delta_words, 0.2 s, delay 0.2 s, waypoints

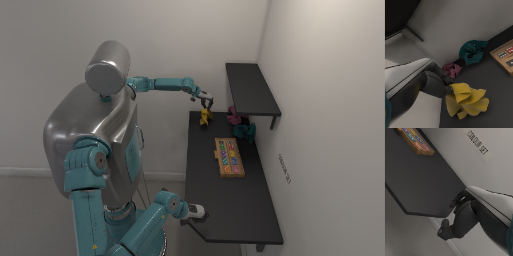R 29 888 517, 0 100 0, 97 0 23, 23, tips 16 21 106, 16 73 108, 6 44 74. L 117 814 1246, 13 99 5, -94 14 -31, 0, tips 10 -39 124, 21 -48 125, 4 -52 126. Base. Camera 961, 2 61 79, 100 -3 0

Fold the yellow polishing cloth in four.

R left 1 down 1 away 1 open 1t500501501i500500500m500500500 L up 22 near 4 tipaway 1 tipright 1t510457476i496526484m501516491 B500500500
